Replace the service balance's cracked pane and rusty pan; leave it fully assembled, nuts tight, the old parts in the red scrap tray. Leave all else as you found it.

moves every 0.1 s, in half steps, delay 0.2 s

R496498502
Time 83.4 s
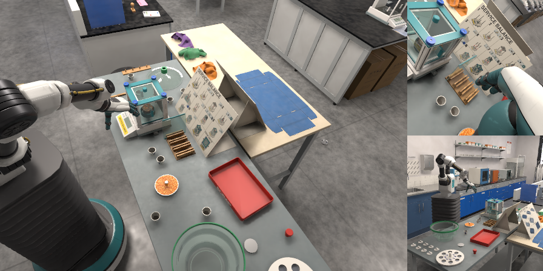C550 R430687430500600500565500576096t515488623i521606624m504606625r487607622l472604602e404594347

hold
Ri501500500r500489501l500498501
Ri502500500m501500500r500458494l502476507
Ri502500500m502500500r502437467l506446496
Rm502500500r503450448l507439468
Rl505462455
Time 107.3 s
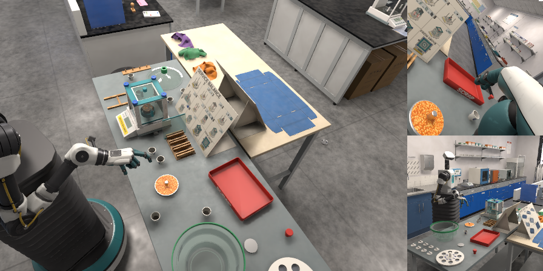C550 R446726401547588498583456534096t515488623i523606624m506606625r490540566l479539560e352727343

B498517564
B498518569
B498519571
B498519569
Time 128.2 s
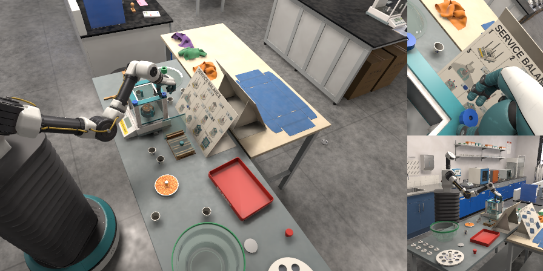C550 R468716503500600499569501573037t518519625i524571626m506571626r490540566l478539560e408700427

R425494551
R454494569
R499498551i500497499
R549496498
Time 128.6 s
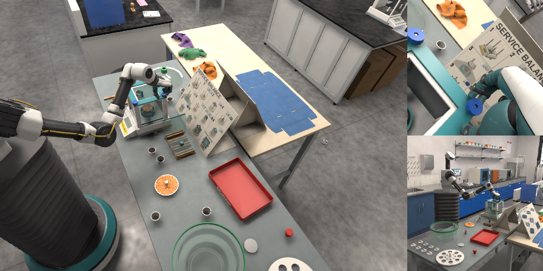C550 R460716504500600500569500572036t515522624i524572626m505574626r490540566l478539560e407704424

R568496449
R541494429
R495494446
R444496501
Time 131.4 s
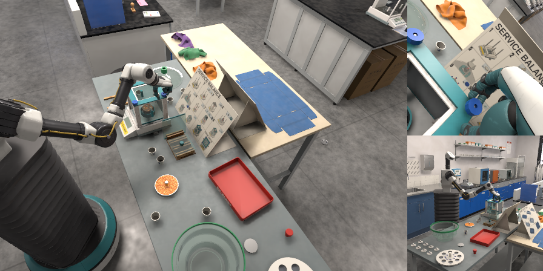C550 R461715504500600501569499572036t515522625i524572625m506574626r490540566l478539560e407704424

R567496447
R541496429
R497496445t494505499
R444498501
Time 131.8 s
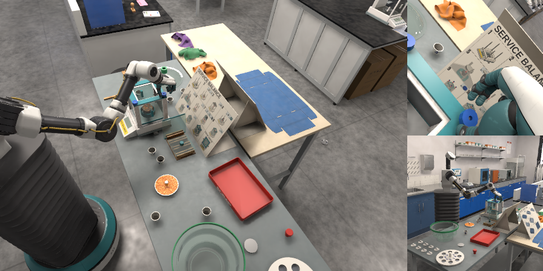C550 R468715503500600500569500573038t518518625i524571625m506571625r490540566l478539560e408701427

R425496551t500501500
R452494570
R500496553
R549496498
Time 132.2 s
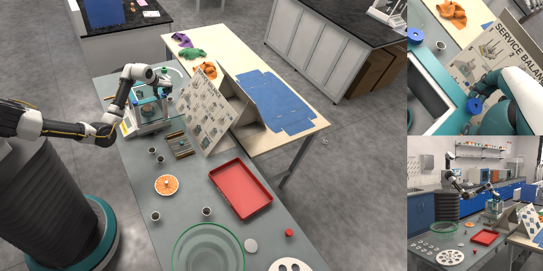C550 R461715503500600501569499572036t515523624i524573625m506574626r490540566l478539560e407704424

R569496448
R540494428
R497496445t493505499
R444498501
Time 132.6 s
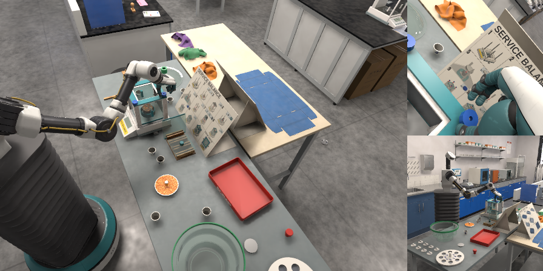C550 R468715503500600500569500573038t519518625i524571625m506572625r490540566l478539560e408700427

R425496551
R454494569t500499500
R500496553
R549494498
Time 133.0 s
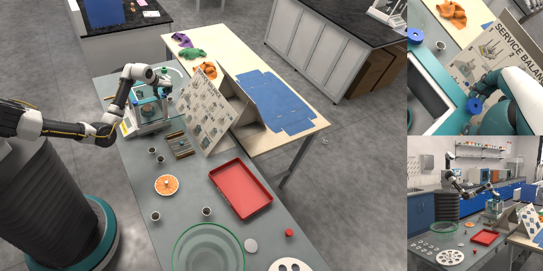C550 R461715503500600501569499572035t514523624i524573625m506574626r490540566l478539560e407704424

R567496447
R540496428
R495496446t495505499
R445496503
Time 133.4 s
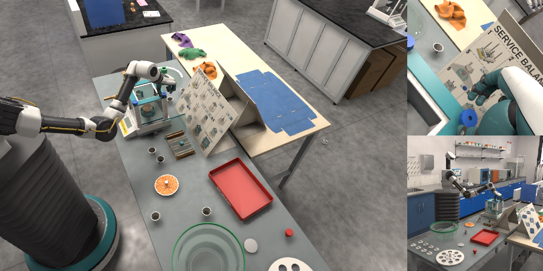C550 R468715503500600500569500573038t518518625i524571625m506572625r490540566l478539560e409700427

R425494551t500501500
R454496569
R499496551
R548496496
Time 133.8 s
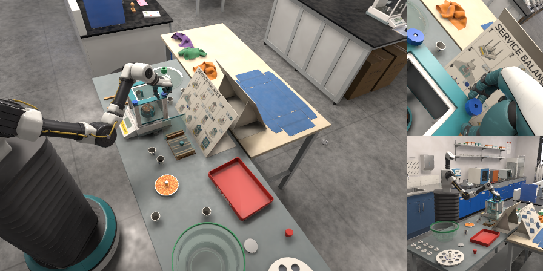C550 R461715504500600501569499572036t515522624i524573625m506574626r490540566l478539560e407704424

R568496446
R543496428
R497496445
R445496503
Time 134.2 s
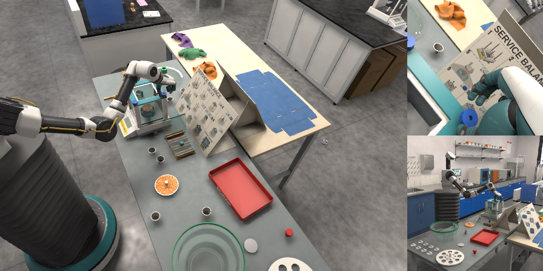C550 R468715503500600500569500573038t518519625i524571625m506572625r490540566l478539560e409700427

R425496551
R454494569
R499496551
R549494498
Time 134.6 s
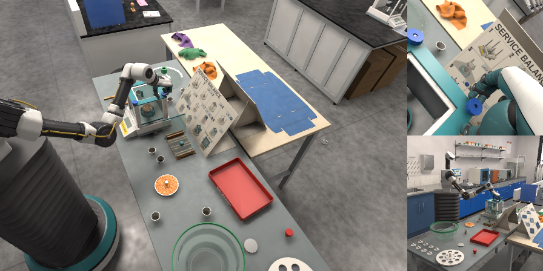C550 R461715504500600501569499573036t515522624i524572625m506573626r490540566l478539560e407704424

R568498449
R540496428
R493496447t498506499
R443496504t500502500
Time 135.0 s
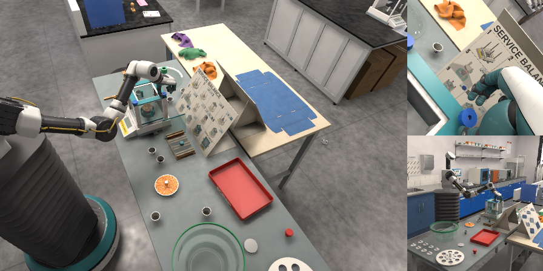C550 R469715503500600500569500573038t516519625i524571625m506572625r490540566l478539560e409700427

R425494551
R452494554
R494496526
R526496493
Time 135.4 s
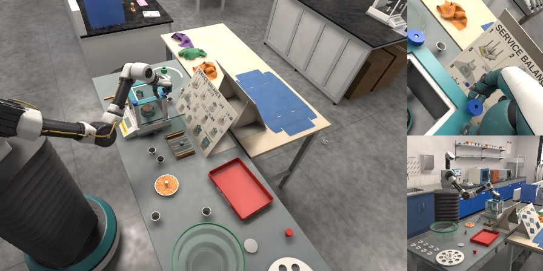C550 R460715504500600501569499573036t515522625i524572625m506574626r490540566l478539560e407704424

R530496476
R519496480
hold
hold
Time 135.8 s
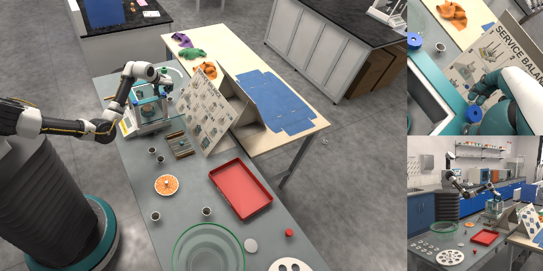C550 R464715503500600500569500573034t515522625i524571625m506572625r490540566l478539560e407702426

hold
hold
R496496497
R496496497500502500500t500505500i500496500m500495500
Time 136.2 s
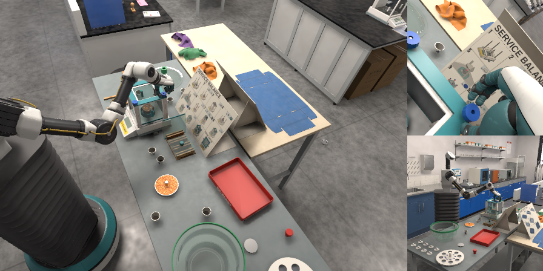C550 R464715503500600500569500573034t515522625i524571625m506572625r490540566l478539560e408702425

hold
Rt500505500i500496500m500495500
Rt500505500i500496500m500495500
Rt500505500i500496500m500495500
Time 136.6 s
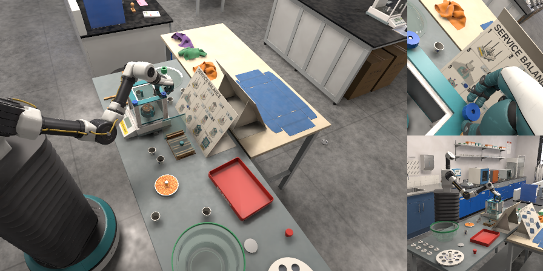C550 R464715503500600500569500572025t515527625i524567625m506567625r490540566l478539560e408702426

Rt499500500i500496500m500495500
Rt500502499i499500500m500499499
R496496497t500509497i499498499m500496498r500500499l501500499
Rt501517495i499495498m500494497r500500497l501500497
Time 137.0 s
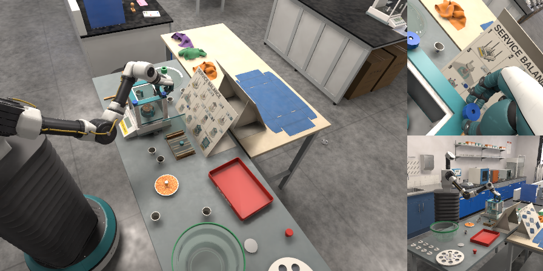C550 R464715503500600500569500572021t515527625i524564625m506564626r490540566l478539560e408702426

Rt502519495i499492498m499491497
R497494499r500500497l501500497
R497482499t501516495r500500497l501500497
R499470498m500491496r500500497
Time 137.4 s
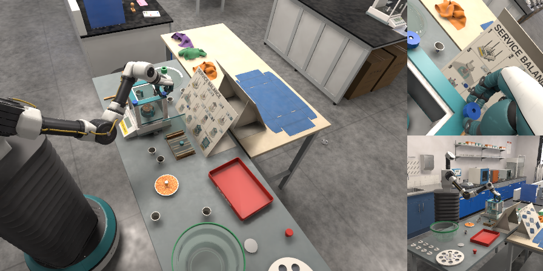C550 R464715503500600500569500572018t515531624i524565625m506564626r490540564l479539557e408702426

R510458492502504499500t500511497i499494498m500494497r500500497l500500498
R527454483502510499500r500500497l500500498
R553462464501516497500l500500498
R576478447501520497500r500501498l500501498
